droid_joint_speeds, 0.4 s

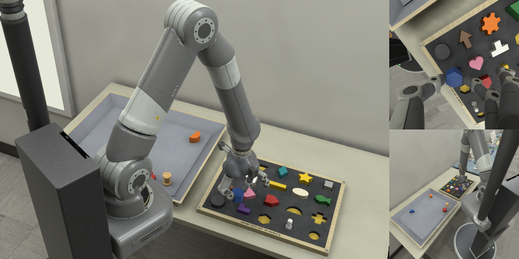R joints -5 30 -12 131 16 21 -25, 459 -43 906, 3 0 -100, 99 -11 3, 34, tips 0 -30 175, 30 100 174, 0 28 177, -30 100 174. Torso joints 839. Base. Camera -369 -734 2042, 52 57 -64, 75 -66 2

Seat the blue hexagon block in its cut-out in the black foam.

[0.51, 0.25, 0.08, -0.40, -0.12, 0.15, -0.44, 0.87, 0.000, 0.000, 0.000, 0.000, 0.000, 0.000, 0.000, 0.000, 0.000, 0.000, 0.000, 0.000, 0.000, 0.000, 0.000, 0.000]
